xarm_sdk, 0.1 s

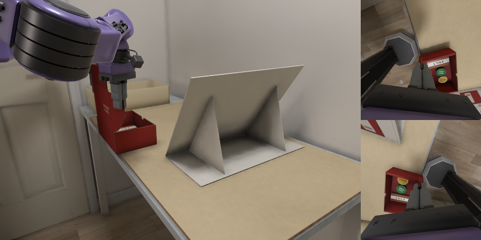R 368 -151 942, -3 6 -100, -86 -51 0, 6. L 354 135 942, -3 -6 -100, 91 -42 0, 6. Base. Camera 203 -833 1112, 45 84 -31, 88 -48 -2
right.set_servo_cartesian([368.2, -151.3, 941.6, -179.9, 3.9, -59.6])
right.set_gripper_position(54)
left.set_servo_cartesian([354.0, 134.8, 942.0, 179.9, 4.0, 65.0])
left.set_gripper_position(54)
base.move(0.0, 0.0, 0.0)

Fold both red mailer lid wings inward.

right.set_servo_cartesian([387.3, -133.7, 940.0, -180.7, 5.4, -30.9])
right.set_gripper_position(0)
left.set_servo_cartesian([375.5, 119.0, 940.3, 180.7, 5.2, 36.5])
left.set_gripper_position(0)
base.move(-0.1, 0.0, 0.0)
